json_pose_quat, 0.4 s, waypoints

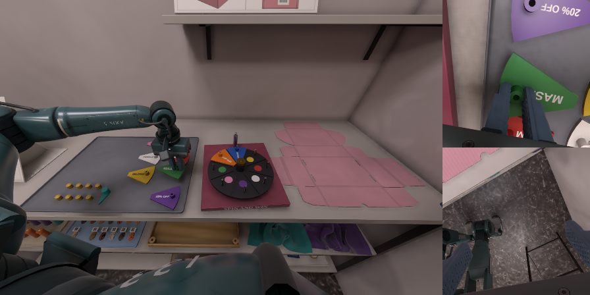R 353 -398 1052, 0 0 -100, 0 -100 0, 110. L 420 275 903, 0 0 -100, -19 98 0, 15. Base. Head 16 40. Camera 111 23 1301, 74 21 -64, 27 -96 0
{"right": {"position": [0.353, -0.398, 1.052], "rotation": [0.000, 1.000, 0.000, 0.000], "gripper": 0.110}, "left": {"position": [0.420, 0.275, 0.903], "rotation": [0.001, -0.093, 0.996, -0.002], "gripper": 0.015}, "base": [0.000, 0.000, 0.000], "head": [0.275, 0.698]}

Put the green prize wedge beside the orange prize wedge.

{"right": {"position": [0.352, -0.398, 1.052]}, "left": {"position": [0.427, 0.251, 0.938], "rotation": [0.001, 0.191, 0.982, -0.002], "gripper": 0.000}, "base": [0.001, 0.000, 0.000]}
